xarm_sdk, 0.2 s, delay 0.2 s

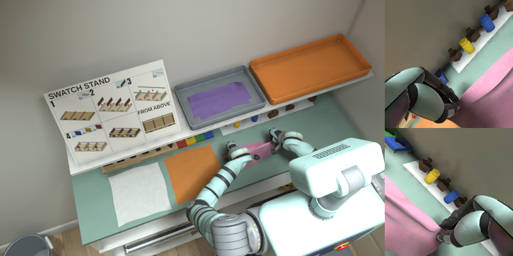R 449 -181 98, 7 0 -100, 100 -3 7, 0, tips 13 32 105, 18 42 105, 4 40 106. L 455 22 98, 7 0 -100, -100 4 -7, 0, tips 13 -33 103, 17 -44 104, 3 -46 104. Base. Camera -154 376 1449, 51 -15 -85, -34 -94 -4
right.set_servo_cartesian([449.4, -181.0, 98.5, 175.9, 0.1, 88.1])
right.set_gripper_position(0)
right.move_thumb(12.9, 31.8, 105.3)
right.move_index(18.5, 41.6, 105.4)
right.move_middle(3.6, 40.3, 105.8)
left.set_servo_cartesian([455.4, 21.6, 98.0, -176.3, 0.2, -92.1])
left.set_gripper_position(0)
left.move_thumb(13.2, -33.5, 102.7)
left.move_index(17.3, -44.4, 104.3)
left.move_middle(3.5, -46.5, 103.7)
base.move(0.0, 0.0, 0.0)

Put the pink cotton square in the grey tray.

right.set_servo_cartesian([449.5, -181.4, 99.9, 176.0, 0.1, 88.1])
right.move_thumb(13.4, 47.0, 99.7)
right.move_index(16.9, 32.6, 102.0)
right.move_middle(4.0, 34.9, 103.0)
left.set_servo_cartesian([455.8, 21.3, 99.8, -176.1, 0.2, -92.1])
left.move_thumb(14.2, -38.3, 101.4)
left.move_index(17.0, -39.3, 102.3)
left.move_middle(3.5, -47.2, 103.3)
